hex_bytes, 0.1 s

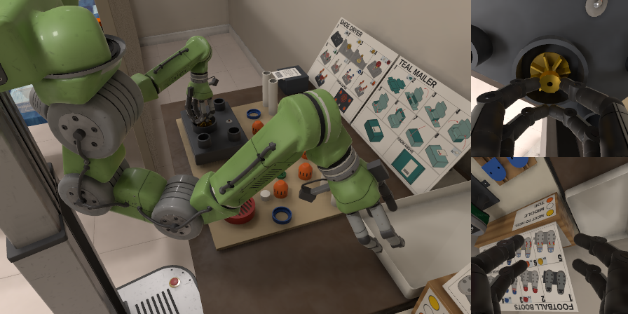R 225 500 393, 56 82 -11, 18 1 98, 60, tips 18 -38 147, 18 38 147, -18 38 147, -18 -38 147. L -175 726 1080, -11 99 -12, 74 0 -67, 19, tips 19 18 146, 18 -17 146, -18 -6 142, -18 6 142. Base. Camera 839, -4 65 76, 100 6 0

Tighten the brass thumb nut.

80080080080080080085D8008008008008008008008008008008008008037CB7FF8677FEA85F80800800800800800800800800800800800800800800800
